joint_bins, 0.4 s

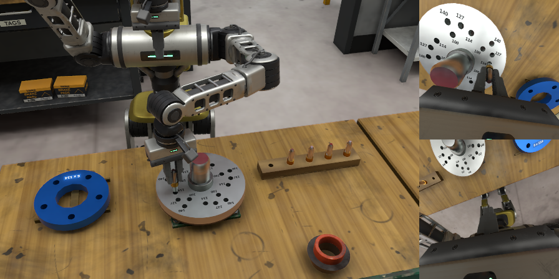R joints 148 11 -96 88 -33 98 -102, 277 13 332, 0 0 -100, 0 -100 0, 0. L joints 104 13 -94 70 -77 94 -103, 508 38 116, 0 0 -100, 34 -94 0, 14. Torso joints 439. Camera 1223 98 841, -76 3 -65, 5 100 -1

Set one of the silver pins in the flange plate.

128 128 128 128 128 128 128 0 126 128 127 129 127 126 128 0 128
